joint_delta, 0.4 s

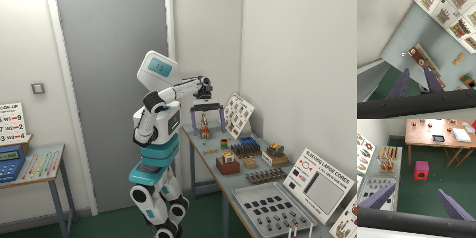R joints 153 24 -117 95 109 -113 114, 429 -257 467, 27 -58 -77, -91 -42 0, 128. L joints 70 128 -70 93 102 -94 46, 130 675 210, 0 0 -100, 98 -19 0, 45. Torso joints 356. Base. Camera 728 -1478 1060, -33 86 -38, 94 33 -5

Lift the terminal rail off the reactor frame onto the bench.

L468485505549513538843499 B500500500
